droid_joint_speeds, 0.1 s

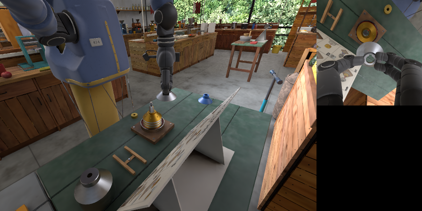R joints 121 30 -115 116 -70 19 52, 673 -100 195, 0 0 -100, -53 85 0, 24, tips 0 -23 158, 15 23 159, -15 23 160. Torso joints 628. Base. Camera 977 -547 452, -53 67 -52, 80 60 -3

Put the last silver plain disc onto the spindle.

[0.05, 0.33, 0.02, 0.33, -0.06, -0.04, 1.34, 0.94, 0.000, 0.000, 0.000, 0.000, 0.000, 0.000, 0.000, 0.000, 0.000, -0.005, 0.000, 0.000, 0.00]
